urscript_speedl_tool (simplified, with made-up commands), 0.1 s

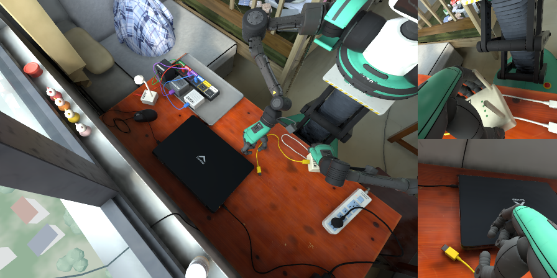R 158 797 294, 11 93 -36, -95 -1 -31, 13, tips 17 27 106, 17 66 108, 6 43 74, -10 40 66, -21 39 59. L 417 805 257, 18 98 -3, -10 -1 -99, 63, tips 15 -8 124, 21 -86 125, 4 -86 125, -12 -85 122, -27 -84 109. Base. Camera 878, -3 91 41, 100 3 0

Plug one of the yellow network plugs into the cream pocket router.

right: speedl(in_tool([-0.005, -0.010, 0.040, -0.26, 0.00, 0.64]), a=5)
right: rq_move(221)
right: set_thumb([0.000, 0.000, 0.000])
right: set_index([0.000, 0.000, 0.000])
right: set_middle([0.000, 0.000, 0.000])
right: set_ring([0.000, 0.000, 0.000])
right: set_little([0.000, 0.000, 0.000])
left: speedl(in_tool([0.009, 0.008, 0.005, 0.00, 0.00, 0.00]), a=5)
left: rq_move(128)
left: set_thumb([0.000, 0.000, 0.000])
left: set_index([0.000, 0.000, 0.000])
left: set_middle([0.000, 0.000, 0.000])
left: set_ring([0.000, 0.000, 0.000])
left: set_little([0.000, 0.000, 0.000])
set_base([0.000, 0.000, 0.00])
